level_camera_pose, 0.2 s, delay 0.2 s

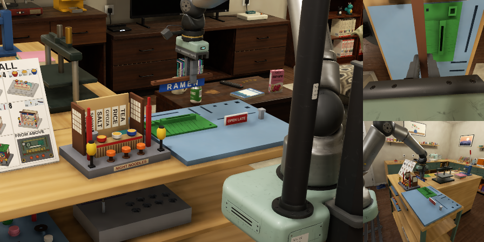R 46 507 1721, 0 100 0, -54 0 84, 15. Base. Camera 701, 1 35 94, 100 -4 0
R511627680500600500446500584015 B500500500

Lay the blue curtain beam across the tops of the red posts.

R491619661500600500445500583000
